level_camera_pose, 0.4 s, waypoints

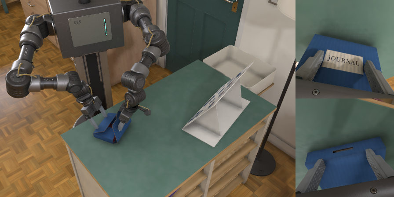R -261 1149 1078, 40 90 -18, 41 0 91, 80. L -129 1096 1018, -30 94 14, -41 0 -91, 80. Base. Camera 1972, -1 68 74, 100 1 0
R435787519540590482541500591080 L468774504470594514459500409080 B500500500

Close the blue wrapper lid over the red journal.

R434789519539591483541500591080 L470788503472595513460500409080
